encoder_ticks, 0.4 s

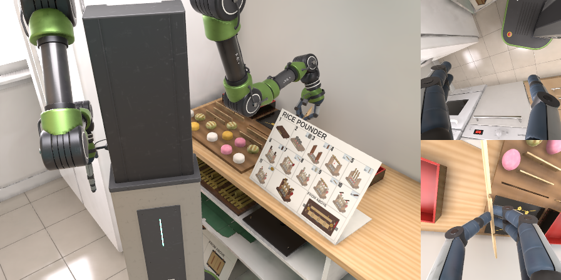R joints 57 12 89 -27 -91 -110, 315 -621 148, 13 16 -98, 62 75 20, 0, tips 0 -6 144, 12 9 146, -12 9 146. L joints 3 -49 131 0 -108 0, 145 224 124, 25 1 -97, -97 -5 -25, 126, tips 0 75 145, 12 -74 147, -12 -74 147. Torso joints 837. Base. Camera -1011 -32 987, 82 -12 -56, -16 -99 -2
2694,2180,3055,1742,1013,799,0,0,-6,144,12,9,146,-12,9,146,2086,1496,3534,2047,823,2044,126,0,75,145,12,-74,147,-12,-74,147,837,0,0,2048

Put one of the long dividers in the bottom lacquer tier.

2830,2271,2922,1731,862,1131,0,0,16,131,12,-8,138,-12,-8,138,2085,1496,3534,2047,823,2045,126,0,75,145,12,-74,147,-12,-74,147,837,0,0,2048
